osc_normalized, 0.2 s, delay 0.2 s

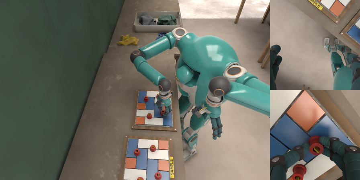R 339 59 53, -1 1 -100, -27 96 1, 17, tips 0 -17 145, 12 16 146, -12 18 146. L 321 346 285, 0 0 -100, 0 -100 0, 126, tips 0 75 145, 12 -74 147, -12 -74 147. Base. Camera 782 627 995, -29 -63 -72, -89 46 -5

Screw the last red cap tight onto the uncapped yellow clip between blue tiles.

[-0.001, -0.001, -0.003, 0.003, -0.002, -0.633, 0.97, 0.000, 0.000, 0.000, 0.000, 0.000, 0.000, 0.000, -0.007, 0.000, 0.000, 0.000, 0.000, 0.000, 0.000, 0.000, -1.00, 0.000, 0.000, 0.000, 0.000, 0.000, 0.000, 0.000, 0.000, 0.000, 0.000, 0.000, 0.000]
